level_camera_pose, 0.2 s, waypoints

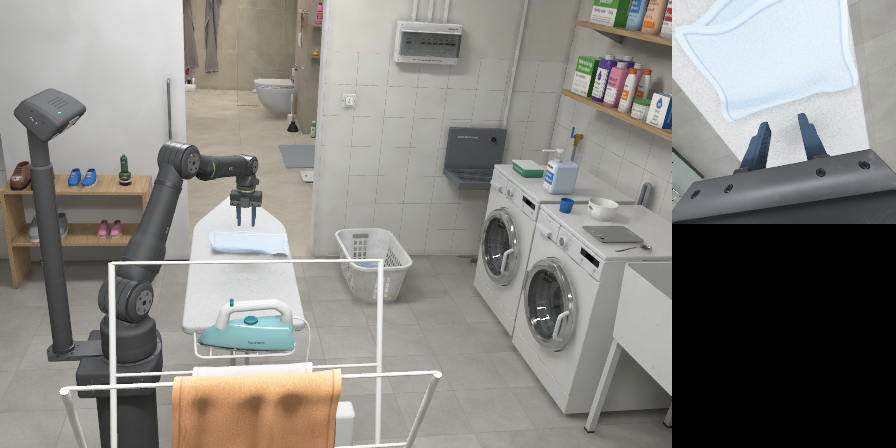R -268 919 2101, 1 100 2, 100 -1 1, 40. Camera 1928, 3 39 92, 100 -7 0
R433730775501600502600499501040

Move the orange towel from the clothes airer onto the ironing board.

R440721766503600508598499481061
